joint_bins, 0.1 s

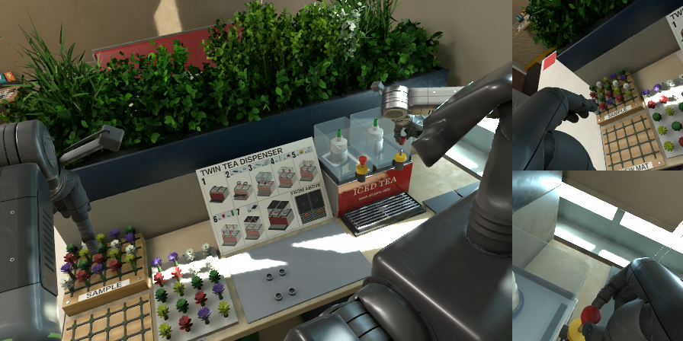R joints 106 61 -103 105 60 -109 143, 471 -433 1084, 30 -8 -95, -19 -98 3, 7, tips 15 33 124, 15 64 125, 7 45 62, -10 42 56, -22 42 51. L joints 10 114 20 94 111 -80 12, 377 463 1313, 0 0 -100, -100 0 0, 96, tips 15 12 123, 21 -106 124, 4 -106 125, -13 -107 122, -28 -104 102. Torso joints 345. Base. Camera -143 393 1670, 74 -36 -56, -51 -85 -13

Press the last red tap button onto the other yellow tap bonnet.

126 128 128 128 127 129 129 0 128 128 128 128 128 128 128 128 128 128 128 128 128 128 128 128 128 128 128 128 128 128 255 128 128 128 128 128 128 128 128 128 128 128 128 128 128 128 128 128 128 128
